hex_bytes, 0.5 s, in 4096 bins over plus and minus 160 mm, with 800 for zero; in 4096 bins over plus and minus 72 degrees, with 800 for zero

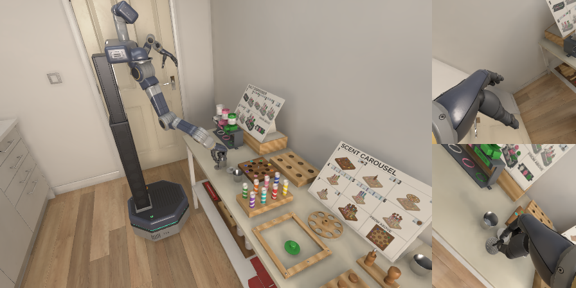R -14 707 1010, 1 100 0, 78 0 62, 1, tips 15 35 124, 17 56 126, 6 44 68, -10 40 60, -21 39 54. L -394 338 1848, 0 100 0, -92 0 -40, 96, tips 15 12 123, 21 -106 124, 4 -106 125, -13 -107 122, -28 -104 102. Base. Camera 803, -2 51 86, 100 4 0

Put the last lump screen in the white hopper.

BB4B204CD7B58007FAFFF8008008008008008008008017D57F58157E57FA80E7F07FA7FF802800800800000800800800800800800800800800800800800800800800800800800
